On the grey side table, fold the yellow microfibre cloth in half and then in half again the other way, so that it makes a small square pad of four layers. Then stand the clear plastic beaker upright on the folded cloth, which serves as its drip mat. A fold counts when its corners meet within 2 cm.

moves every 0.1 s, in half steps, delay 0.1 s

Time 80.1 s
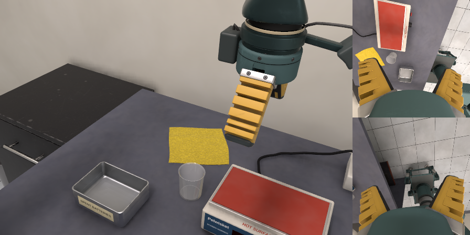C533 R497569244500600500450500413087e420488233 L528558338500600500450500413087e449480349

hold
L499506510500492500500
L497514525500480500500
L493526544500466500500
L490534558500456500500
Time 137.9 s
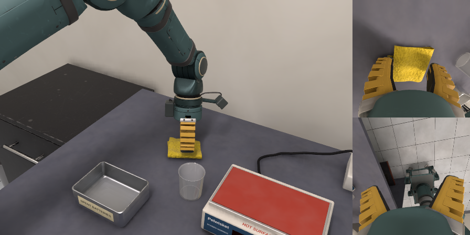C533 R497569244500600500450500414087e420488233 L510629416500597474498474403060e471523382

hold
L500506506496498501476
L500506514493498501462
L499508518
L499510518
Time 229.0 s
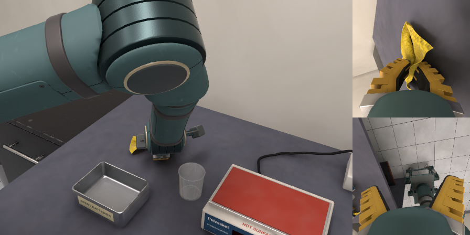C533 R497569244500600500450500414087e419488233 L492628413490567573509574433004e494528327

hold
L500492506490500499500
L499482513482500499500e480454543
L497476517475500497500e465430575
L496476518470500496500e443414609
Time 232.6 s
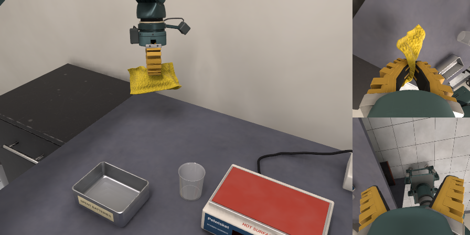C533 R497569244500600500450500414087e419488233 L488596445503598478513478403004e445509393

L501580487540500505500
L503584480545500505500
L503574475548500505500
L504554470545500505500
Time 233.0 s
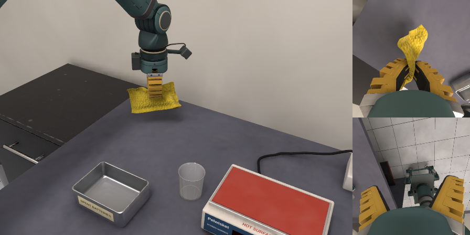C533 R497569245500600500450500414087e419488233 L488612442499600506513506401004e452507387

L503534469541500504500
L504522470538500504500e563496436
L504520470535500504500
L504522467533500504500
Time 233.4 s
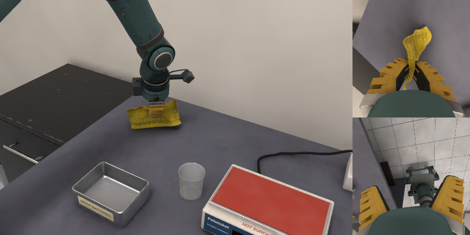C533 R497569244500600500450500414087e419488233 L489619436496594534512535407004e465507374

L503520469531500506500
L504520467534500505500
L505518463535500504500
L508516463535500504500
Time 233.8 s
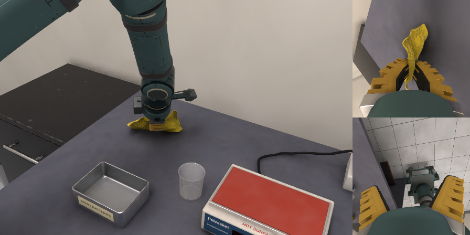C533 R497569245500600500450500414087e419488233 L490624429493583555510555417004e487518348

L507514467530498504500
L504516470525498503500
L503516472520500503500
L504514476514500503500
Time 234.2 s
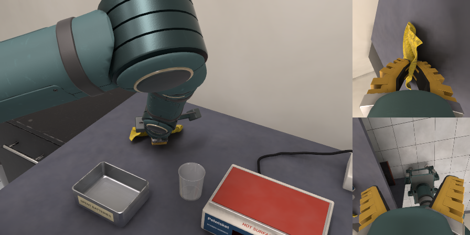C533 R497569244500600500450500414087e419488233 L491627422491571570510571430004e497536324

L501508487508500503500
hold
hold
hold
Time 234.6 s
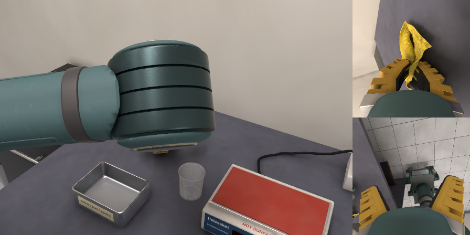C533 R497569244500600500450500414087e419488233 L492629419490567574508574434004e498541319

hold
hold
L499496501500500500520
L499492501
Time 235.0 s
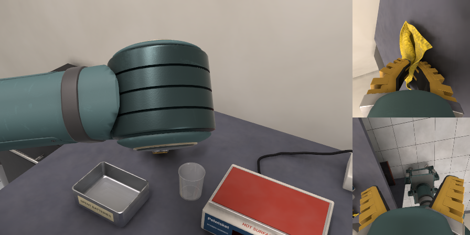C533 R497569244500600500450500414087e419488233 L491628419490567574508574434004e498540319

L500490497
L501492490499500499515
L504494473496500499500
L507492462492500500507
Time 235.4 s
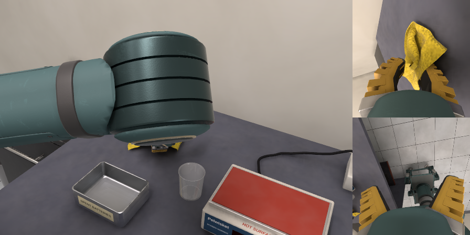C533 R497569244500600500450500414087e419488233 L492626417491568573509574433029e497537318

L507480462483500500500
L503470469475500497509
L499460487467500496500
L497456500465500496500
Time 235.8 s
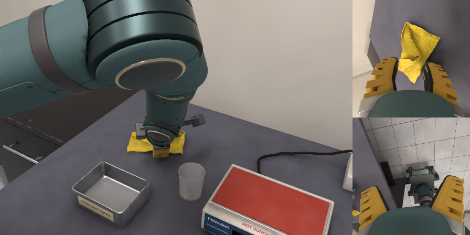C533 R497569244500600500450500414087e419488233 L492621411492578561510562422048e490517328

L497454508462500496515e403380640
L492462517462500496500e397410638
L486468526462500496500e396436631
L483472531463500495515e404460614
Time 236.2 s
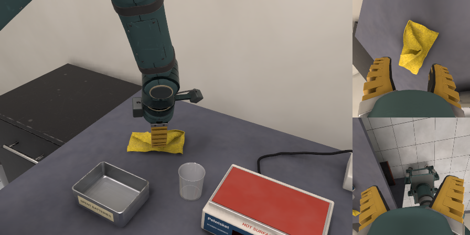C533 R497569244500600500450500414087e419488233 L491613414494592539512539409064e470498355

L478478534460500495500e416478597
L475484537460500495500e435494579
L475488540460500495507e454506564
L479492535467500496500
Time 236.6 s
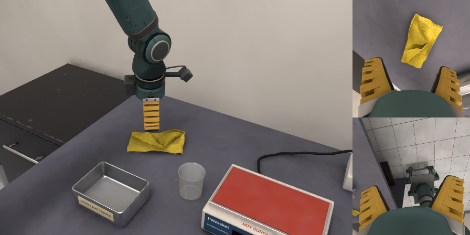C533 R497569244500600500450500414087e419488233 L486609421498599512513512402087e456495371

L482494527473500496500
L490496516
hold
L500502500
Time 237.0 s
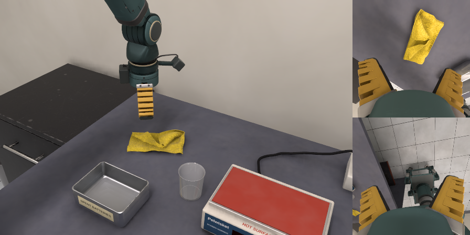C533 R497569245500600500450500414087e419488233 L483608425500600500513500401087e453497376

L500502500500500500500
hold
L500502500500502500492
L501508499500508500500
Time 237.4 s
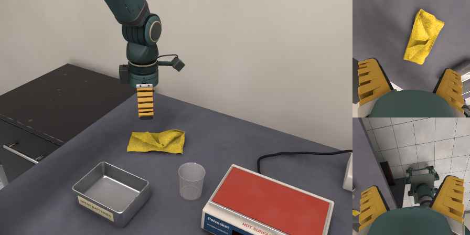C533 R497569244500600500450500414087e419488233 L483608425500600500513500401087e453497377

L504514499500518500475
L508524500497530500500
L511534500497540500478
L513540501497548500500
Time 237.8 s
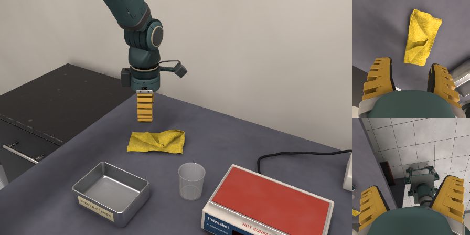C533 R497569244500600500450500414087e419488233 L485613425500600499493499400050e454501379

L514542500499550501473
L514542500500552500500
L513540499499548499482
L508534500497540500500
